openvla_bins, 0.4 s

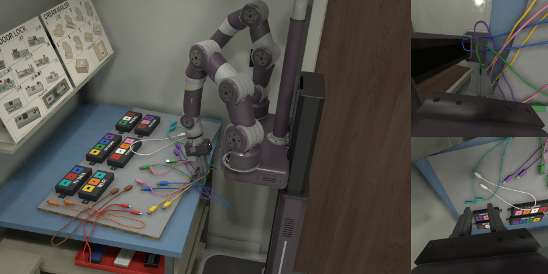R -57 -175 1995, -30 78 54, -27 48 -84, 36. L -5 126 1784, 23 88 43, -93 7 35, 3. Base. Camera 1074, 6 -86 -51

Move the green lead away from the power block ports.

128 128 128 128 128 128 98 130 137 132 126 128 125 11 128 128 128
